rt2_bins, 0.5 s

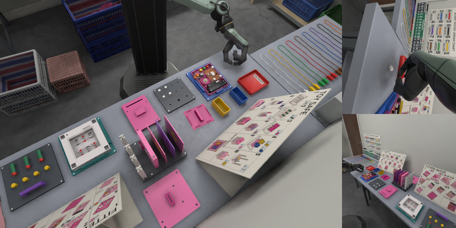R 372 426 28, 74 -25 -62, 31 95 0, 0, tips 22 44 129, 24 69 130, 8 52 90, -13 49 80. Base. Camera 988 53 770, -45 5 -89, 9 100 1

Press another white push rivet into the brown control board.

0 122 130 129 146 181 126 238 128 126 128 128 130 128 128 128 128 128 128 128 128 128 128
